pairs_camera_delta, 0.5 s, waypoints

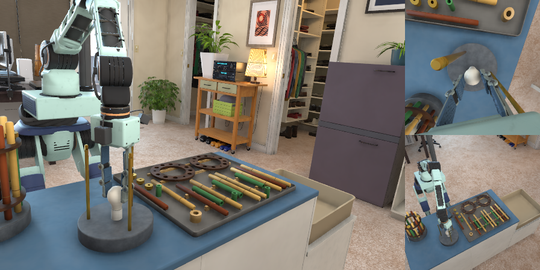R -207 133 702, -6 96 25, 91 16 -38, 43. Base. Camera 1131, 7 -96 -25

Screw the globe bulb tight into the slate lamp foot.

position x=+0 y=+0 z=+2 rotation rx=-0.1 ry=+8.2 rz=+2.1 grip=-5 | base forward=-1 left=+0 turn_left=+0.0
